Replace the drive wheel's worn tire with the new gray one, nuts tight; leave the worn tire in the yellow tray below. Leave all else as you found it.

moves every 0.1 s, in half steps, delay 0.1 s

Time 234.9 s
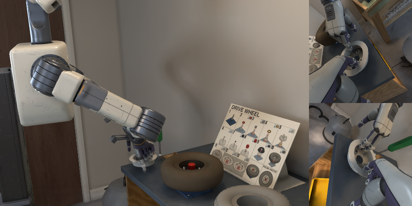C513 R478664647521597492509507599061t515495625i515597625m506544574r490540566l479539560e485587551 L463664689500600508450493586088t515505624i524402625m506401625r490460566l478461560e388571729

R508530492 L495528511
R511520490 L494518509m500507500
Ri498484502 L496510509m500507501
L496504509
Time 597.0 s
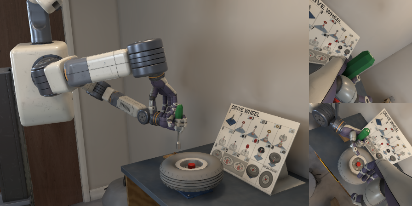C513 R492588591476594476567534567039t515519624i521573625m504574625r487574622l472576609e489526501 L518610624526503403404492474014t515493625i521463570m506464569r490465558l479461552e415593710

R466500473 L491508549500470498500
R472500478498498500500 L486518569500464500500
R481500487 L482530586500458500500
R491500496500498500500 L480536594500458500500
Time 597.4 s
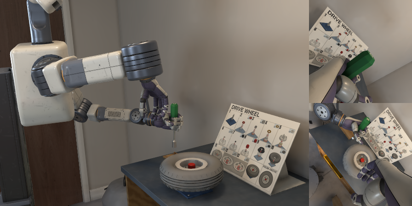C513 R485588585477594476566534567039t515519624i521573625m504574625r487574622l472576609e486526497 L516612635545504411411493454014t515493625i521463570m506464569r490464559l479462554e393614693

L479540596499458498500
L481542596499460498500
R502500500 L482542594500460500500
L480540594500458500500
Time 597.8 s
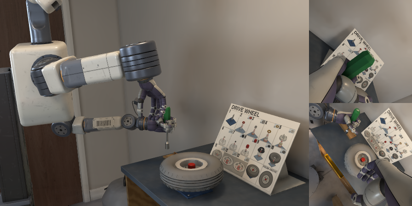C513 R485588585477594476565534568039t515519624i521573625m504574625r487574622l472576609e486526497 L513620655568503427427493432014t515493625i521463570m506464569r490464559l479462554e379621679

L479540592500458498500
L480540592500458498500
L483540589500462498500
L487542581498464500500
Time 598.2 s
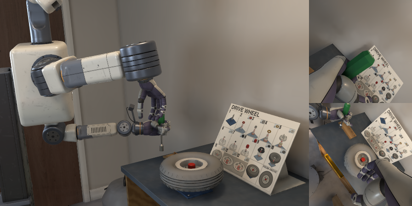C513 R484588585477594476565534568039t515519624i521573625m504574625r487574622l472576609e486526497 L509629675586504449449494414015t515493625i521463570m506464569r490464559l479462554e375624664

L490542562500472500500
L494544538500480500500
L497538520
L500530508
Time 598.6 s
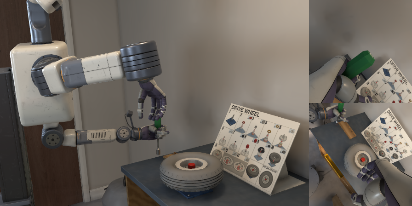C513 R485588585477594476565534568039t515519624i521573625m504574625r487574622l472576609e486526497 L507638687593504464464493407014t515493625i521463570m506464569r490464559l479462554e376625659

L501516502
hold
L500500498
hold
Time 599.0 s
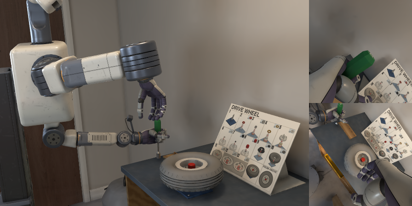C513 R485588585477594475565534568039t515519624i521573625m504574625r487574622l472576609e486526497 L507641687593503464465493407014t515493625i521463570m506464569r490464559l479462554e376625661

hold
hold
L498502500502500499500
L498506500
